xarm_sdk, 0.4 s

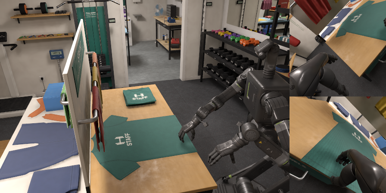R 460 27 824, 0 0 -100, 96 28 0, 50, tips 15 15 124, 21 79 125, 4 79 125, -12 80 122, -27 82 109. L 323 432 999, 0 0 -100, -100 0 0, 96, tips 15 12 123, 21 -106 124, 4 -106 125, -13 -107 122, -28 -104 102. Base. Camera 600 1386 1837, 10 -89 -44, -100 -9 -3
right.set_servo_cartesian([460.2, 27.3, 824.2, 180.0, 0.2, 106.0])
right.set_gripper_position(439)
right.move_thumb(15.1, 14.6, 124.1)
right.move_index(21.0, 79.0, 125.4)
right.move_middle(4.1, 79.5, 125.1)
right.move_ring(-12.4, 79.9, 121.7)
right.move_little(-27.2, 81.6, 109.4)
left.set_servo_cartesian([322.6, 431.8, 998.6, 179.9, -0.2, -90.0])
left.set_gripper_position(850)
left.move_thumb(15.0, 12.0, 123.1)
left.move_index(21.1, -105.6, 124.2)
left.move_middle(4.0, -106.2, 125.3)
left.move_ring(-12.6, -106.9, 121.5)
left.move_little(-28.2, -104.4, 102.2)
base.move(0.0, 0.0, 0.0)

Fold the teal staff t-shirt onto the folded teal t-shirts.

right.set_servo_cartesian([460.6, 27.6, 816.4, 179.9, 0.1, 106.0])
right.move_thumb(15.0, 14.4, 124.0)
right.move_index(20.9, 79.3, 125.2)
right.move_middle(4.1, 79.4, 124.8)
right.move_ring(-12.4, 79.7, 121.7)
right.move_little(-27.1, 81.5, 109.4)
left.set_servo_cartesian([322.8, 431.8, 998.4, 179.8, -0.2, -90.0])
